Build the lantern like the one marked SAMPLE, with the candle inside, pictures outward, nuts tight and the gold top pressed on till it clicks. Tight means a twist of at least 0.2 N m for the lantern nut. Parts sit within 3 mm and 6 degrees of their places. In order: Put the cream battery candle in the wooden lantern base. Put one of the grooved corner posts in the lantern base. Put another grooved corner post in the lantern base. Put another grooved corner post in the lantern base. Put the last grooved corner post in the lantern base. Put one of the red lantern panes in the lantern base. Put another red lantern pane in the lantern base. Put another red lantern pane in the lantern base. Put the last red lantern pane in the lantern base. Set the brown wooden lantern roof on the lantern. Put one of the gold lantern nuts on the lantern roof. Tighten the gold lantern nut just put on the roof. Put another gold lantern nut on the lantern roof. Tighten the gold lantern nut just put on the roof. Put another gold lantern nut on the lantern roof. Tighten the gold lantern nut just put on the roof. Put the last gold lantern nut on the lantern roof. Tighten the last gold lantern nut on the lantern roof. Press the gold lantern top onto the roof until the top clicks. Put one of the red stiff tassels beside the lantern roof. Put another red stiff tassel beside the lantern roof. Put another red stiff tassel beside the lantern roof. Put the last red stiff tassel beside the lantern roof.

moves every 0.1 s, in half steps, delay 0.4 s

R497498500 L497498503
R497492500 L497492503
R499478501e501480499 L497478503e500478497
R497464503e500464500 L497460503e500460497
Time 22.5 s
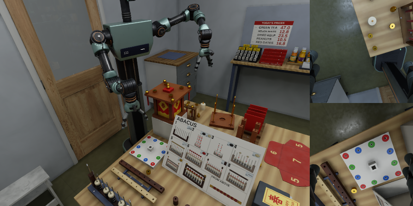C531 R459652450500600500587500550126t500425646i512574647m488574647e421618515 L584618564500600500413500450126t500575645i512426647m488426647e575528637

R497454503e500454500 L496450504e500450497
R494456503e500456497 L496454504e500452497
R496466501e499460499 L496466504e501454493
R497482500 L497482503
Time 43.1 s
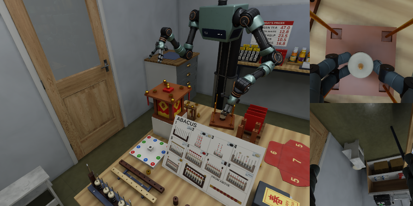C531 R491606600453583468556500417126t500425646i512574647m488574647e565614651 L608679499468594513539501592030t500524645i512477646m488477646e691604535

L500520503
L501518501
L501510501
hold
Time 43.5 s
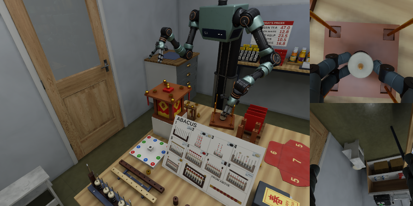C531 R491606600453583468556500417126t500425646i512574647m488574647e565614651 L608683499469594512539501592030t500524645i512477646m488477646e688606537

hold
L501498501t500490497i500508498m500508498
L501496501t500497499i500503499m500503499
Lt500501500i500499500m500499500
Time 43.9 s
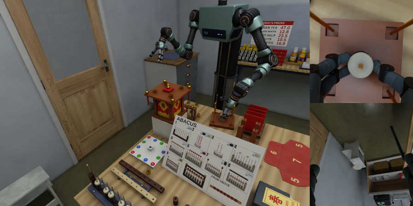C531 R492606600453582468556500417126t500425646i512574647m488574647e565614651 L608686499469594512539501592030t500524645i512477646m488477646e687607538

Lt500502500i500498500m500498500
Lt500503500i500497500m500497500
Lt500504500i500496500m500496500
Lt500504500i500496500m500495500
hold
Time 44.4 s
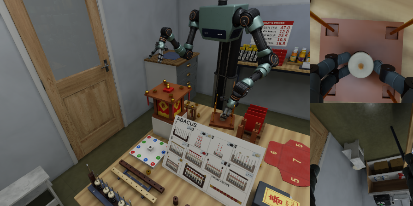C531 R491606600453583468556500417126t500425646i512574647m488574647e565614651 L608686499469594512539501592033t500526645i512476647m488476646e687607538

L500488503i500498500
L500472503
L497456500t500499500i500501500m500501500
L493446499499502499500t500496499i500504499m500504499
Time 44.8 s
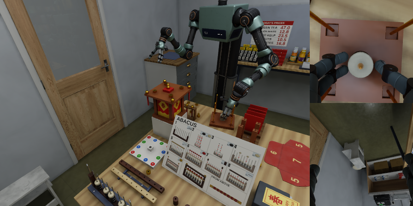C531 R491606600453583468556500417126t500425646i512574647m488574647e565614651 L608686499469594512539501592042t500530645i512471647m488471647e687607538

L483440491497504497500t500497500i500503500m500503500
L473438479497506497500t500497500i500502500m500502500
L470436456499506499500t500493499i500506499m500505499
L479438431501506499500t500499500i500501500m500501500
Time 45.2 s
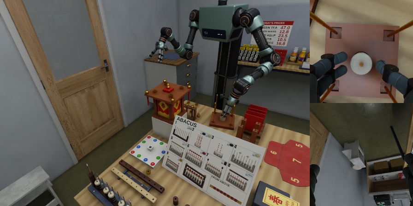C531 R492606600453582468556500417126t500425646i512574647m488574647e565614651 L607678499469594511539502592041t500530645i512472646m488471646e690604535

R501498501 L487440411503508497500t500495499i500505499m500505499
L493440402504510499500t500502501i500499501m500500501
L503446404503512500500
L517458410501512501500
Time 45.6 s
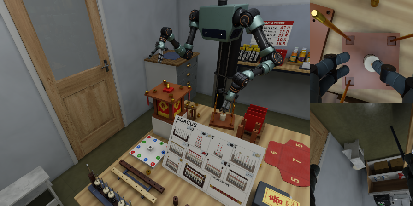C531 R491606600453583468556500417126t500425646i512574647m488574647e565614651 L602665490471595512543502590032t500524645i512476646m488475646e685601526

L537476418501514501500
L555488420500516503500
L568498427500518503500
L565508441500514503500
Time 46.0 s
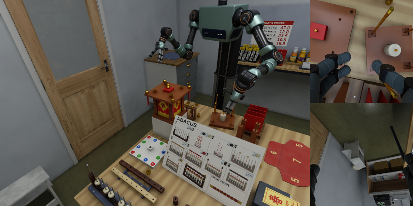C531 R491606600453583468556500417126t500425646i512574647m488574647e565614650 L602656471473595516549499587033t500525645i512476647m488475647e678597517

L550514462500510503500
L531518480499506501500
L516514493
L504506501499502499500
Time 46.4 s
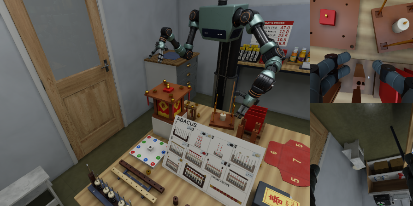C531 R492606600453582468556500417126t500425646i512574647m488574647e565614651 L614654455473594521559499581034t500526645i512475647m488475647e675590509

hold
hold
hold
hold
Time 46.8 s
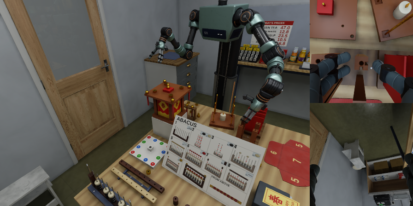C531 R492606600453583468556500417126t500425646i512574647m488574647e565614651 L620658450473594521562500578034t500526645i512475647m488475647e673588507

hold
hold
L500496506
hold
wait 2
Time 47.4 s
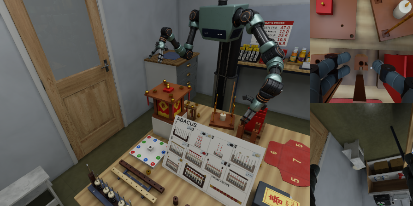C531 R492606600453583468556500417126t500425646i512574647m488574647e565614651 L620658450473594522563500578034t500526645i512475647m488475647e673589507

L503510503
L503524503500498500500t500496500i500505500m500504500
L501534504t500495500m500505500
L500536503t500495500i500506500m500505500
L500528503t500495500i500506500m500505500
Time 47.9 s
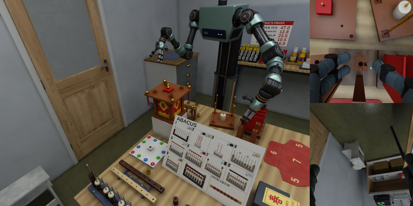C531 R492606600453583468556500417126t500425646i512574647m488574647e565614651 L620658451473594521563500578034t500526645i512475647m488475647e673589507

L500520503t500495500i500506500m500505500
L500510503t500495500i500506500m500505500
Lt500499500i500502500m500501500
Lt500496498i500504498m500503498
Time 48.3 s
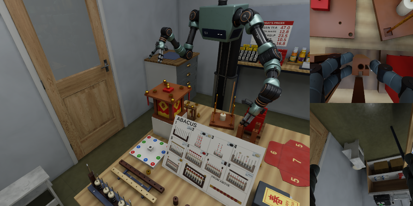C531 R492606600453583468556500417126t500425646i512574647m488574647e565614651 L620666451473594522562500579024t500521645i512481647m488480647e670591508

Lt500492496i500506497m500506497
L501496504t500489496i500508497m500507498
L500478503m500507498
L500458503t500491497
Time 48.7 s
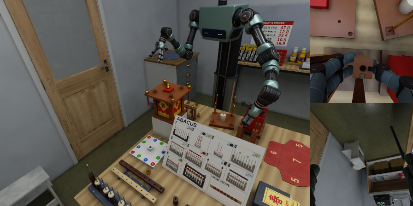C531 R492606600453582468556500417126t500425646i512574647m488574647e565614651 L620668451473594521562500579019t500519646i512484648m488482647e668591508

L494444511500498500500
L487438524500496500500
L470428547499492501500
L456420566499488501500
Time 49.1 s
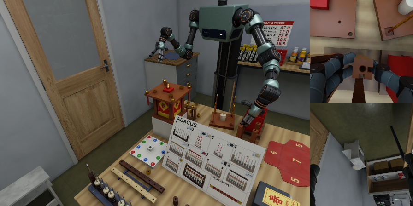C531 R492606600453583468556500417126t500425646i512574647m488574647e565614651 L619665451473594521562500579017t500518645i512484647m488483646e669591508

L446414579500486500500
L442414580501486501500
L440414582501486501500
L440416582501486501500
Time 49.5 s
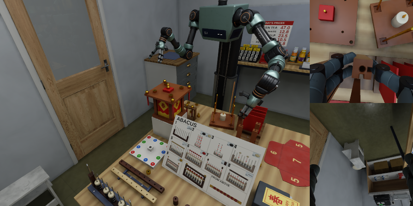C531 R492606600453583468556500417126t500425646i512574647m488574647e565614651 L615652457472594519558500581017t500518645i512484647m488483646e678588508

L443420582501486501500
L446424579500486503500
L453438566499488501500
L465456552500490500500
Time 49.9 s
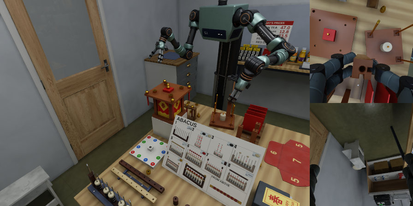C531 R492606600453583468556500417126t500425646i512574647m488574647e565614651 L603635473471594516550501587017t500518645i512484647m488483646e686584508

L476480535
L487498521501496501500
L494504511
hold
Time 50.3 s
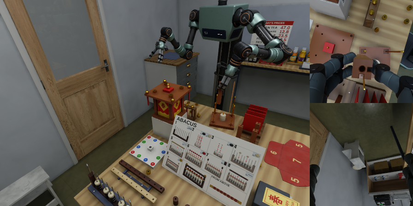C531 R492606600453582468556500417126t500425646i512574647m488574647e565614650 L592621488468594512541502591017t500518645i512484647m488483646e683586508

hold
hold
hold
L501502501501496499500
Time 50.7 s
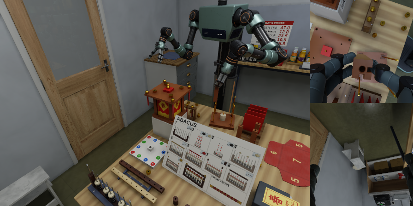C531 R492606600453583468556500417126t500425646i512574647m488574647e565614650 L589620491468594512539501592017t500518645i512484647m488483646e679590510

L503506500503490497500
L503508500501490499500
L503508503
L503508503
L503506503
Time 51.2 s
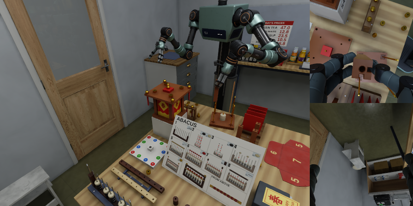C531 R492606600453583468556500417126t500425646i512574647m488574647e565614650 L589621491468594512538501593017t500518645i512484647m488483646e678591511

L501506501
L500506503
L501506504
hold
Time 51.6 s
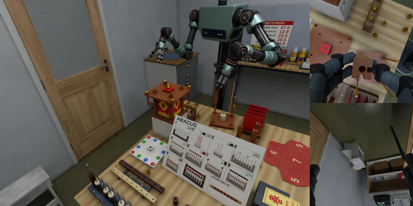C531 R492606600453583468556500417126t500425646i512574647m488574647e565614651 L589623491468594512534500594017t500518645i512484647m488483646e679592511

hold
L501498501
L501514501
L500534503
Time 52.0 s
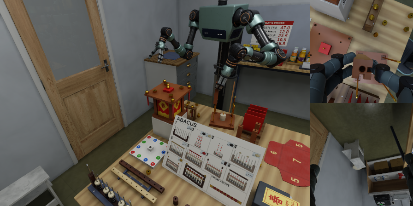C531 R492606600453583468556500417126t500425646i512574647m488574647e565614650 L589625491468594512534500594017t500518645i512484647m488483646e679592512

L501558504
L501580504
L503592503
L501594501
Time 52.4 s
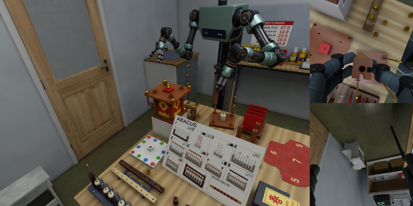C531 R492606600453582468556500417126t500425646i512574647m488574647e565614650 L589626491468594512534500594017t500518645i512484647m488483646e679593513

L503592503
L501584504
L500566503
L501548501
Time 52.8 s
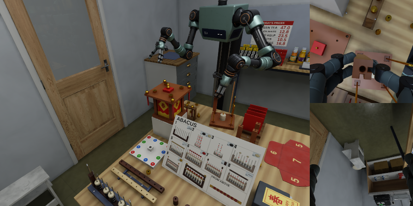C531 R492606600453583468556500417126t500425646i512574647m488574647e565614650 L589642491468594512534500594017t500518645i512484647m488483646e678600520

L501530501
L503518503
L503514503
L501512501
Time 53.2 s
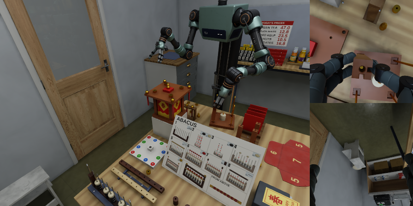C531 R492606600453583468556500417126t500425646i512574647m488574647e565614650 L589660491468594512534499594017t500518645i512484647m488483646e674607528

L501508501
hold
L503498503499500499500
hold
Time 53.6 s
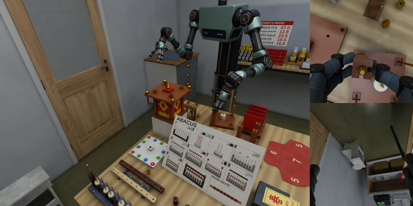C531 R492606600453583468556500417126t500425646i512574647m488574647e565614650 L589665491468594512534500594017t500518645i512484647m488483646e673608530

L501500501
Lt500494498i500506498m500506498
L501498501t500498499i500502499m500502499
Lt500501500i500499500m500499500
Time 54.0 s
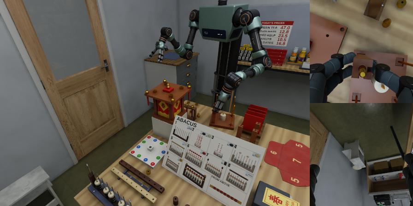C531 R492606600453582468556500417126t500425646i512574647m488574647e565614651 L589666491468594511534500594017t500518645i512484647m488483646e673608531

L501498501t500502500i500498500m500498500
Lt500503500i500497500m500497500
Lt500504500i500496500m500496500
Lt500503500i500495500m500497500
L500494503
L500480503i500498500
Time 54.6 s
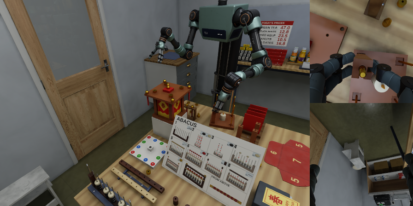C531 R492606600453583468556500417126t500425646i512574647m488574647e565614650 L589666491469594511534500594022t500520645i512482647m488481646e672608531

L501464501
L501450501
L501442501t500503500i500498500m500497500
L506450497
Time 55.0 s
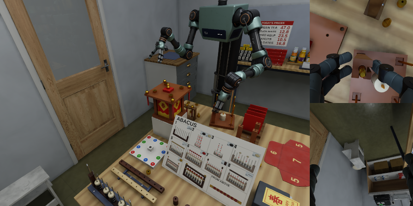C531 R492606600453583468556500417126t500425646i512574647m488574647e565614650 L589666491469594511534500594028t500523645i512478647m488478647e673608531

L513466487500504497500
L526480469499508493500
L535488445494514489500
L536494417493516484500
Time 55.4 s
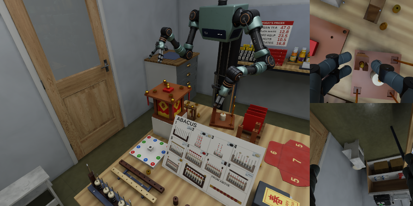C531 R492606600453582468556500417126t500425646i512574647m488574647e565614650 L589655491469594511534500594031t500524645i512477647m488477647e675606527

L533496397492518483500
L529498390492518483500
L530498388489518483500
L531500390487520482500
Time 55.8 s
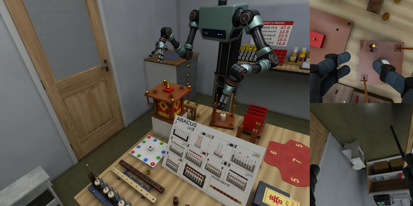C531 R492606600453582468556500417126t500425646i512574647m488574647e565614650 L595652482475596511541500591034t500526645i512476647m488475647e676601521

L533504394486520483500
L528510410487516484500
L523514427490512487500
L514520455493510493500
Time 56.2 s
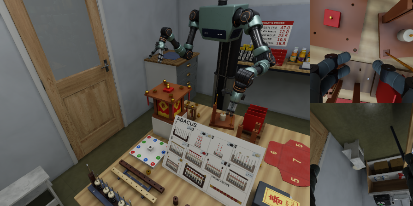C531 R491606600453583468556500417126t500425646i512574647m488574647e565614650 L603652455490599507554500584034t500526645i512475647m488475647e661596511

L510520476494506494500
L506512492
L501502501
hold
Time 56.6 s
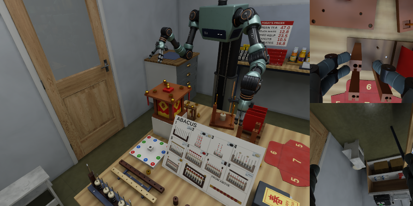C531 R492606600453583468556500417126t500425646i512574647m488574647e565614651 L607655440499600502561499579034t500526645i512475647m488475647e652591507

L501498504499500501500
hold
hold
L500510503
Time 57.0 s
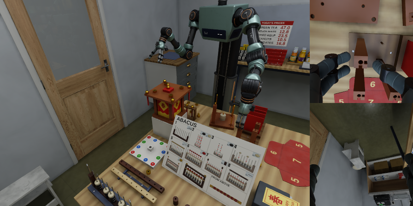C531 R492606600453583468556500417126t500425646i512574647m488574647e565614651 L608658437501600501563499578034t500526645i512475647m488475647e648589506

L499524504t500496500i500505500m500504500
L499534504500498500500t500495500i500506500m500505500
L500532503i500506500m500505500
L501528504t500495500i500506500m500505500
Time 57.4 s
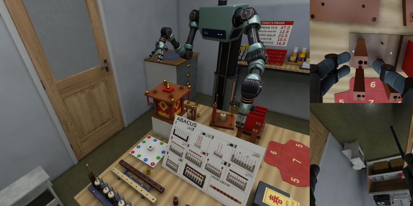C531 R492606600453583468556500417126t500425646i512574647m488574647e565614651 L608658437500600500563500578034t500526645i512475647m488475647e648589506

L501520504t500496500i500506500m500505500
L501510504t500496500i500506500m500505500
Lt500501500i500501499m500505500
L501498504t500497499i500503498m500502499
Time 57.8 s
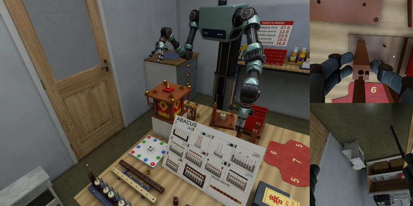C531 R492606600453583468556500417126t500425646i512574647m488574647e565614651 L608665437500600501562500579024t500521645i512481647m488480647e645589506

Lt500493497i500506497m500503498
L500494503t500488496i500508498m500505498
L500478503m500506498
L501458504500498500500t500490497i500508498
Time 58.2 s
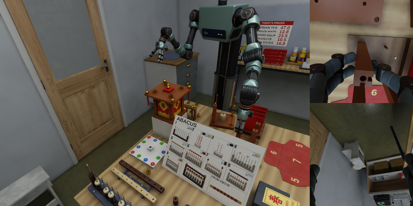C531 R492606600453582468556500417126t500425646i512574647m488574647e565614651 L608668437500600500562500579020t500520646i512484647m488484647e644589506

L504440513500486500500t500491497
L507432527500470500500i500509497
L510430547499448501500
L511430559499430501500
